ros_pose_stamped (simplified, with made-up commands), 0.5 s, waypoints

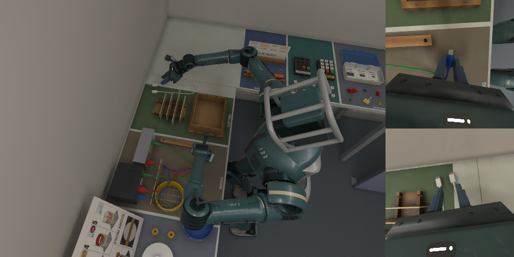R 614 -443 69, 67 7 -74, 11 -99 0, 31. L 333 -32 49, -6 -37 -93, -95 30 -6, 18. Base. Camera 354 507 1221, 4 -50 -87, -99 -15 4
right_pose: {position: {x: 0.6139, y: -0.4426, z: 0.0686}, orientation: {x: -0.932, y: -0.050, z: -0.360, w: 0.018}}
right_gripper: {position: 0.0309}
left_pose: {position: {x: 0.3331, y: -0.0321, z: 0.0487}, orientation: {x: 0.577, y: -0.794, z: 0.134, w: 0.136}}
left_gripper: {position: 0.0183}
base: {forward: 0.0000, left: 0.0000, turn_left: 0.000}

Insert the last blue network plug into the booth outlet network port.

right_pose: {position: {x: 0.6139, y: -0.4427, z: 0.0695}, orientation: {x: -0.931, y: -0.050, z: -0.360, w: 0.018}}
left_pose: {position: {x: 0.3769, y: -0.0500, z: 0.0729}, orientation: {x: 0.732, y: -0.660, z: 0.167, w: 0.028}}
left_gripper: {position: 0.0000}
base: {forward: 0.0001, left: 0.0000, turn_left: 0.000}
